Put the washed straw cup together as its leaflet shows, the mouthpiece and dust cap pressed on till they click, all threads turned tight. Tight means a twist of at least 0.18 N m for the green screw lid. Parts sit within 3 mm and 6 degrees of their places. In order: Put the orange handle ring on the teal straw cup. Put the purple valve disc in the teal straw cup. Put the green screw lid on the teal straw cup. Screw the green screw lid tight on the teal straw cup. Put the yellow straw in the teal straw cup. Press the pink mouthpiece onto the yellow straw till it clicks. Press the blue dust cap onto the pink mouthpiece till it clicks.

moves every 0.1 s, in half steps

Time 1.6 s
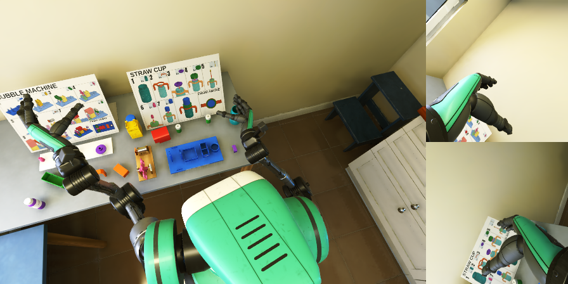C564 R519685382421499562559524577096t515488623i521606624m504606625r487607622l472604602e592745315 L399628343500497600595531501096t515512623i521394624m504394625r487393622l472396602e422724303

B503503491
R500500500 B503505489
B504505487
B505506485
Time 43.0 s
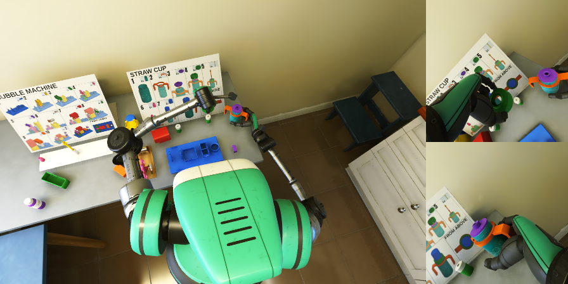C564 R533751412412524541543500590074t515502625i521591625m504591625r488592622l472593608e603745294 L500714403500600501510501401034t516487624i516419625m506455563r490457556l478458551e427691347

L618502527
L618500527502502500500t502471494
L608514524502502500500i502529494
L592536520t501473494i502527494
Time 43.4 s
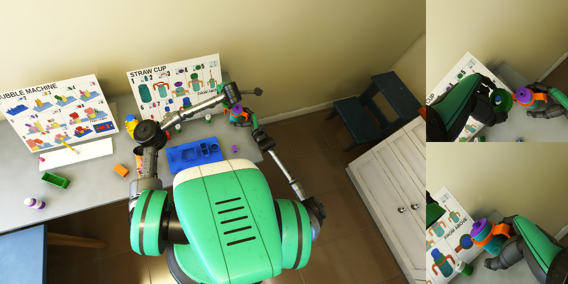C564 R533751412412524541543500590074t515502625i521591625m504591625r488592622l472593608e603745294 L524715409499600501509501400035t516487624i515419625m506455563r490457556l478458551e450689352

L563558515502502498500
L531562510t501474495i503526495e522522498
L508548505t502475496i503525496
L500524500i503524496
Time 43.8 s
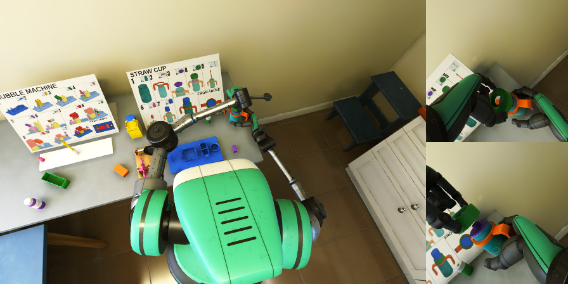C564 R533751412412524541543500591074t515502625i521591625m504591625r488592622l472593608e603745294 L532726411500600501508501400035t515487624i515419625m506455563r490457556l478458551e457693352

Lt501476496
hold
Lt502473495i502527495
L500500502t503469494i503530493
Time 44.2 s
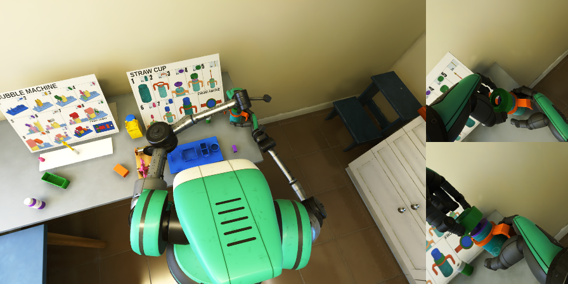C564 R533751412412524541543500591074t515502625i521591625m504591625r488592622l472593608e603745294 L533727411500600502508502400035t515487624i516419626m506455563r490457556l478458551e457694352

R502498502 L499506506498500502500t503468493i503531492
R504498502500498500500 L499512510t503469493
L499516510498500502500i502531493
Rt500502500i500496500m500497500r500498500l500493501 L502516504500500502500
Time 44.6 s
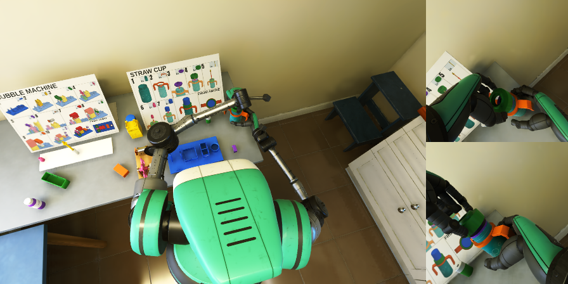C564 R534751412412524541542500591074t515502625i521591625m504591625r488592622l472593608e604744295 L532729412499600500508500400034t515487624i515420625m506455563r490457556l478458551e458694351

R498500500t500508500i500490500m500492500r500492500l500488501 L500518500t503470494i503529494
Rt500511500i500487500m500488500r500489500l500492501 L500518498
Rt500511500i500493500m500488500r500488500l500494500 L498518500t502473495i503527495
Rt500509500i500499500m500495500r500495500l500496500 L500518500i502526495
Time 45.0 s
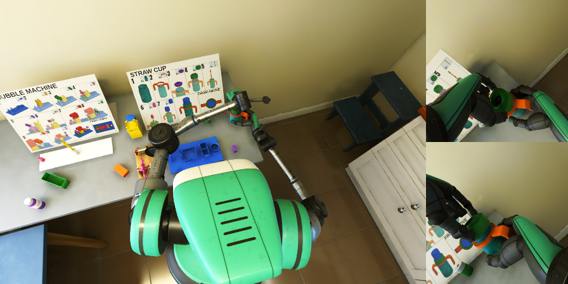C564 R534751412412524541542500591055t515511625i521581625m504581626r488581622l473583609e604744295 L532733412498600500508500400035t515487624i516420625m506455563r490457556l478458551e459696351

Rt500505499i500496500m500499499r500494500l500495500 Lt502474495
Rt501521497i500487499m500494498r500497499 L500506500500504500500i502525495
Rt503536491i500479496m500489497r500495499 L498506502500522500500
Rt504541488i499477495m500487497r500494499 L498506502500546500500
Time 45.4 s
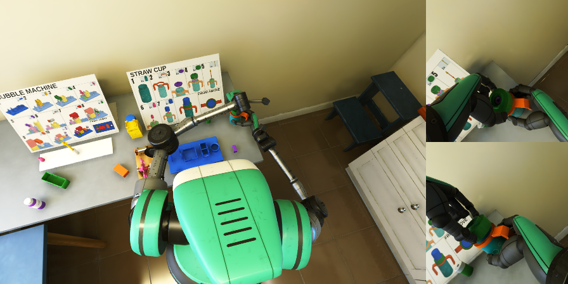C564 R534751412412524541542500591052t515514624i521580625m504581625r487580622l473578609e604744295 L533734412499600500503500400035t515488624i515420625m506455563r490457556l478458551e457697351

Rt504542487i499475495m500485497l500499500 L498506502500572500500t503472495i503526495e444508500
Rl500497500 L496506504500588502500
Rt504538489i500477495 L496506504500596502500
Rt503532492i500480496m501487497r501495499 L496508504500596500500t501471494i503527494
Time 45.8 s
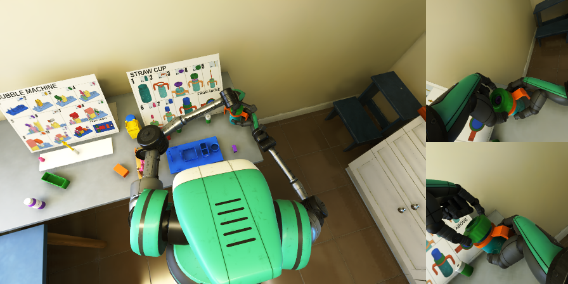C564 R534751412412524541542499591051t515514624i521580625m504580625r487580622l472575609e604744295 L532734412498600501449500414035t517488624i515420625m506455563r490457556l478458551e447698351

Rt502526495i500483498m501490499r501496500l500499500 L495508506500596500500
Rt501520497i499487499m500492499r500497500 L495508506500594500500t500470494i502528494
Rt501516498i499489499m500493499 L498508504500584500500t500469493i502530493
Rt500513499i499490499m500493499r500498500 L498510502498566500500t500476496i502523496
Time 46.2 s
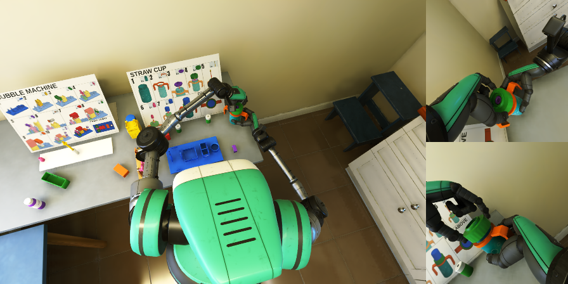C564 R534751412412524541542499591052t515513625i521580626m504581626r487580622l472575609e604744295 L532733413500600502408500461035t517487624i515420625m506455563r490457556l478458551e448700351

L498510504498538500500t500492499i502508499
Rt500519497i500487498m500492498r500497500 L496508504500516500500t500501500i501500500
Rt501526495i500483498m500490498r500496499 Lt500501500i501499500
Rt501528494i500483497 Lt499502500i500499500
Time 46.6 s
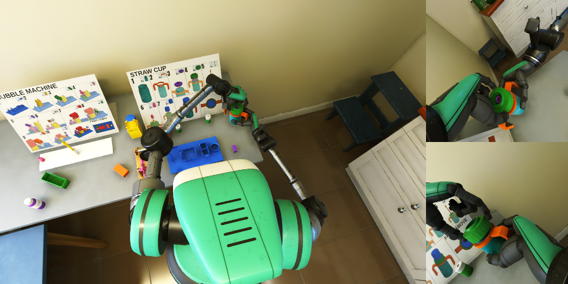C564 R534751412412524541542500591052t515513625i521579626m504580626r487579622l472575609e604744295 L532734413500600502403501477038t518489624i516418625m506455563r490457556l478458551e451701351

Rt502531493i500482497m501489498 Lt499502500i500499500
L500500500t499506500i500495500m500500502r500501501l500501501
Rt502530493i499483497m500490498 Lt499507500i500492500m500501506r500502504l500500503
Rt501528494i499484497 Lt499505500i499493500r500501504l500501504
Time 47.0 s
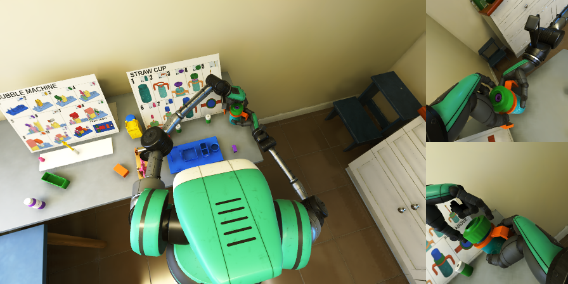C564 R534751412412524541542500591051t515513625i521579626m504580626r487579621l472575609e604744295 L532735413500600502403501477043t517493624i516414625m506455564r490458557l478458552e451701351

Rt501526494i499485497m500491498 Lt499502500i499498500m500500506r500501507l501502506
Rt501525495 Lt499500500m500500506
Lr500501505l500501502
Rt501525496i500487498m500492498 Li500501500l500500502
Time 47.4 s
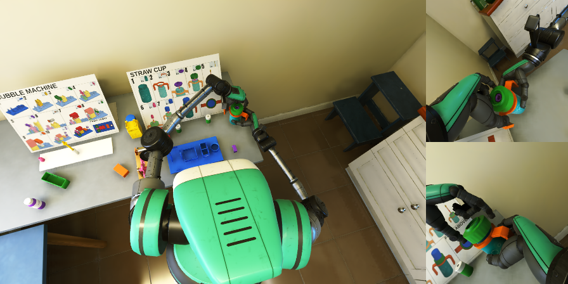C564 R534751412412524541542500591051t515512624i521579625m504579625r487579621l472575609e604744295 L532735413500600502403501477048t515496624i515410625m506456573r490460564l479461558e451701351

Rt501524496 Lm500500501
Lm500500501
Rt501525496
L500498498500486500500
L500496498500460498500e472498501
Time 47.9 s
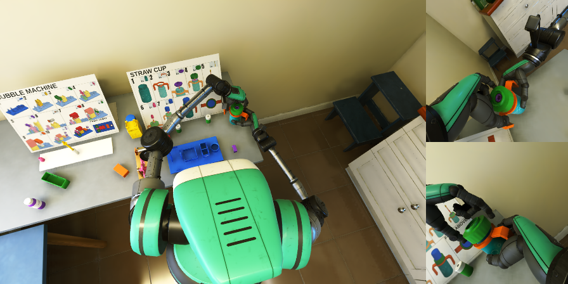C564 R534751412412524541542500591052t515512624i521578625m504579625r487579621l472575609e604744295 L532735413500600502403500475047t515496624i515411625m506456574r490460566l478460559e451701351

Rt501526495i499486498 L500496496498432498500
L500496496498410498500e474506497
L504496496500398498500
Rt502528495i500485498r501497500 L504498496500390498500
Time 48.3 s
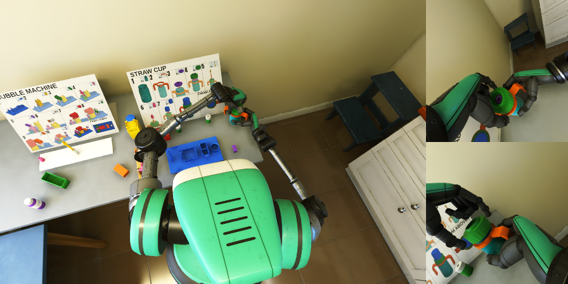C564 R534751412412524541542500591052t515512624i521579625m504579625r487579621l472575609e604744295 L532734413500600500432500426047t515496624i515411625m506456574r490460566l478460559e446701350

Rm501491498 L504496496500384498500e540480504
L504496496500382498500
L504494498500382498500e590476502
L502496496500382500500
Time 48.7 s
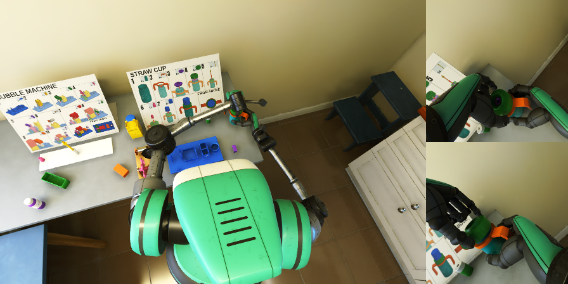C564 R534751412412524541542500591051t515512624i521578625m505579625r488579621l472575609e604744295 L533734412501600500506500400047t515496624i515411625m506456574r490460566l478460559e457698351

L502498496500390502500t500495500i500505500e614466485
L501498494500406502500t500490500i500511500e605452480
L498496498500430502500t500496500i500504500e581452477
L498496498500462500500t500484499i501515499m500500498r500500498l501500499
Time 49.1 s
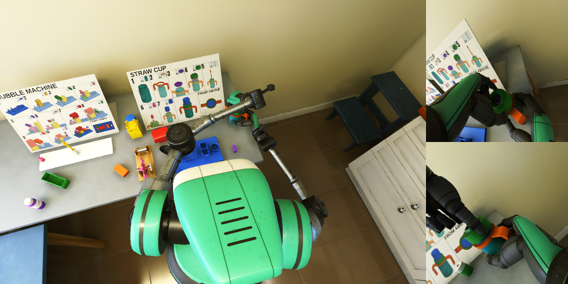C564 R534751412412524541542500591051t515512624i521578625m505579625r488579622l472575609e604744295 L533734412501600500566500425038t515489624i515417625m506456574r490460566l478460559e477690348

L500498500t502471495i503528495m500500497r500500497l500500497e519484494
Rt502527495m500492498 Lt503458489i504541488m500500497l501500497e504488498
L500498500500512502500t504460489i504540488m500500497r500500497
L500498498500536502500t505457487i506543486m500500497r500500497l501499498
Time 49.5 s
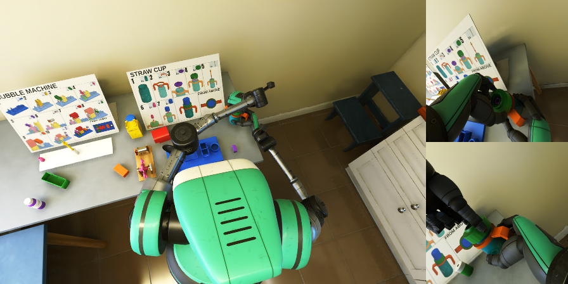C564 R534751412412524540542500591051t515512624i521578626m504579625r488579622l472575609e604744295 L533734412500600500569500427034t515487624i513420625m506456571r491460563l479460556e478688347

L498500500500564500500t503460488i507540488m500500497l500500498
L496502500498592500500t501464490i506536490m500500497r500500497l500500498
L496502502498608502500t500471493i504530493m500500497l500500498
L498502500500616502500t501476495i501525495m500500497r499500497l500499498
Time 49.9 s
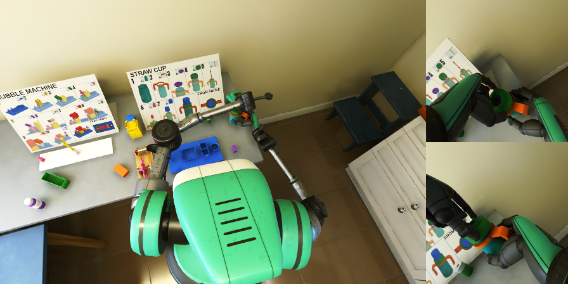C564 R534751412412524541542500591051t515512624i521579626m504579625r488579622l472575609e604744295 L533734412500600499518499402034t515486624i515419625m506456567r491460559l479460554e460689351

L498502500500618500500t501479497i502521497m500500497r499499498l500499498e403514501
L498504500500618500500t501481497i501518497m500500497l500499498
L498504502500614500500t501482498m500499498r500499499
L498504504500610500500t500480497i501519497m500499498r500499499l500499499
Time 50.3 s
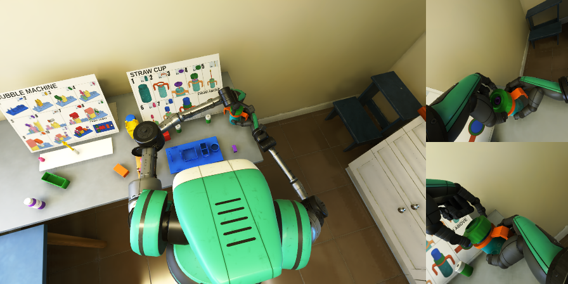C564 R534751412412524541542500591052t515512624i521579626m504579625r488579622l472575609e604744295 L533734412499600500442499419035t515488624i515420625m506456564r490459557l478459552e445692351

L498506504498602498500t501473495i503526495m500499499
L498506504498590498500t501466493i503531493r500498499
L498506502500574500500t501473495i503525495r500499499
L498506502500546500500t500491499i500508499r500501500
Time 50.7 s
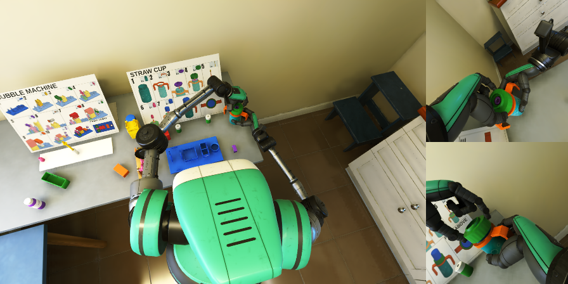C564 R534751412412524541542500591051t516513624i521579626m504579625r488579622l472575609e604744295 L533733412500600500405500469035t516487624i515420625m506455563r490458556l478458551e449696351

Lt500501500i500499500
Lt500502500i500499500
Lt499502500i500498500
Lt499502500i500498500
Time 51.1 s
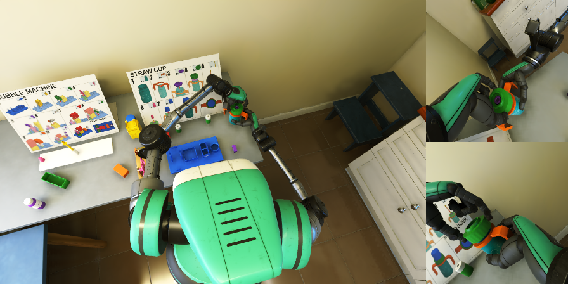C564 R534751412412524541542500591052t516513624i521579626m504579625r488579622l472575609e604744295 L532734412500600500403500477039t516490624i515417625m506455563r490459557l478458551e450697351

Lt499505500i500495500m500501502r500500502l500501501
Lt500506500i500493500m500501506r500500504l500502503
Lt500505500i500495500r500500507l501502505
Lt500502500m500500506l500501503
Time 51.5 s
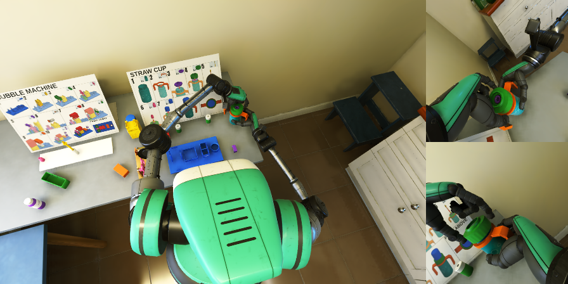C564 R534751412412524541542500591052t516513624i521579626m504579625r488579622l472575609e604744295 L532734412500600500403500477047t516495624i515411625m506456567r490460560l478460554e450697351

Lm500500506r500500504l501502503
Lr500500502l501501503
Lm500500503r500500502
Rt500526495i499485497m500492499 Lm500500502
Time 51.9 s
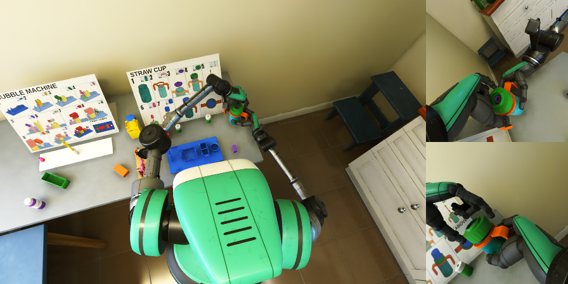C564 R534751412412524541542500591052t516513624i521579626m504579625r488579622l472575609e604744295 L532734412500600500403500477047t515496624i515411625m506456573r490460565l479461558e450697351

Lr500500501l500500501
Ll500500501
L500498498500486500500
L502498498500460500500e472488501
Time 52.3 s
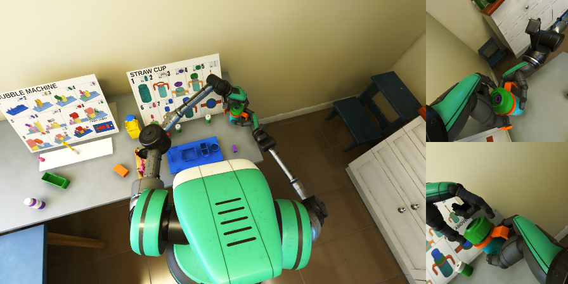C564 R534751412412524541542500591051t515512624i521579625m504579626r488579622l472575609e604744295 L533734412500600500404500474047t515496624i515411625m506456574r490460566l479461559e450697351

L500496498502434500500
L500498498502414498500e470486499
L502496498500402498500e492494499
L504498496500392498500
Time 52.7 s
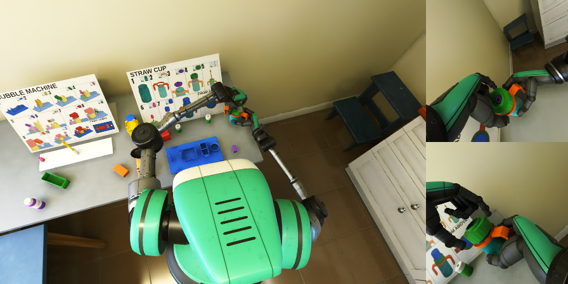C564 R534751412412524541542500591051t515513624i521579625m504579626r488579622l472575609e604744295 L532734412500600500432499427047t515496624i515411625m506456574r490460566l479461559e444694351

L506496497500388498500
L504494498502384500500
L502496498502382500500e593480500
L502498498502382500500e610476492
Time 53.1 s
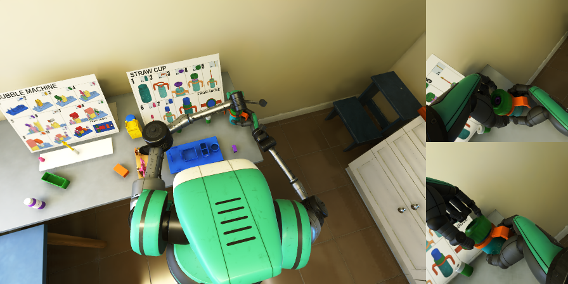C564 R534751412412524541542500591051t515513624i521579625m504579626r488579622l472575609e604744295 L533734412501600500504500400047t515496624i515411625m506456574r490460566l479461559e456692352

L502496498500388500500t500496500i500505500
L502498498500404502500t500490500i500511500e614484474
L500500496500428502500t500498500i500503500e593482476
L498498498500460502500t500486499i501514499m500500498r500500499l500499499
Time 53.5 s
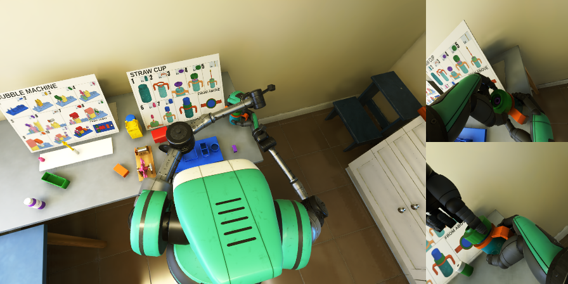C564 R534751412412524540542500591052t515512624i521578625m504579626r488579622l472575609e604744295 L533734412500600500565500424038t516490624i515417625m506456574r490460566l479461559e477688348

Lt501474496i502527496m500500497r500500497l500500498
Lt503459489i504541488m500500497l501500497
L500500498500508500500t503460489m500500497r500500497l501500497
L500500498500532500500t504456487i506542486m500500497r500500497
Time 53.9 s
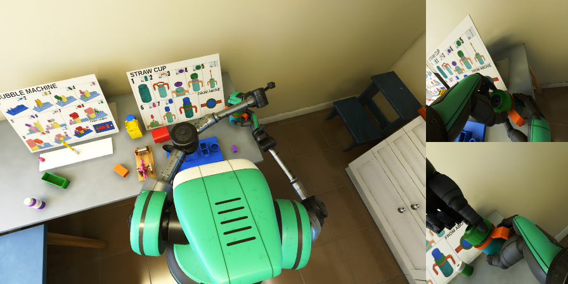C564 R534751412412524541542499591052t514512624i521578625m504579626r488579622l472575609e604744295 L533734412500600500569500427034t516487624i513420625m506456571r490460563l479461556e479687347

L500500500500562502500t502459487i507541487m500500497r500500497l500500498
Rt503527495r500498500 L498502500498590502500t500463490i506537490m500500497r500500497l500500498
R500500500 L498502500498608502500t498469493i505531493m500500497r500500497l500499498
L496502500500616500500t497476495i504526495m500500497l500499498
